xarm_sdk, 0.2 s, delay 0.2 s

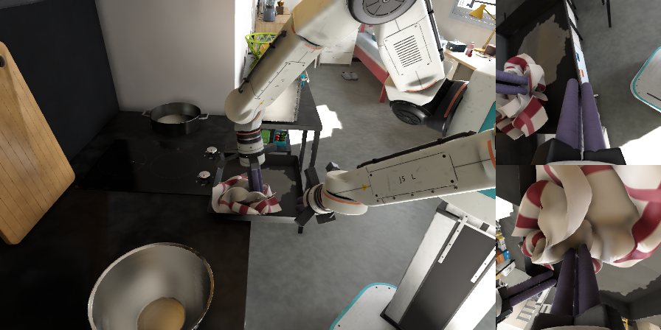R 384 -475 29, 1 25 -97, 40 -89 -23, 9. L 321 -363 21, -31 -60 -73, -67 69 -28, 9. Camera 856 -11 570, -56 -60 -56, -74 67 3
right.set_servo_cartesian([384.3, -474.9, 29.1, -166.9, -6.4, 23.0])
right.set_gripper_position(63)
left.set_servo_cartesian([320.9, -363.0, 20.9, -159.3, -38.3, -148.7])
left.set_gripper_position(64)

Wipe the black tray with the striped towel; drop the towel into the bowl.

right.set_servo_cartesian([384.3, -476.6, 28.1, -166.3, -6.5, 23.0])
right.set_gripper_position(37)
left.set_servo_cartesian([321.5, -364.2, 20.8, -158.9, -38.2, -148.9])
left.set_gripper_position(2)
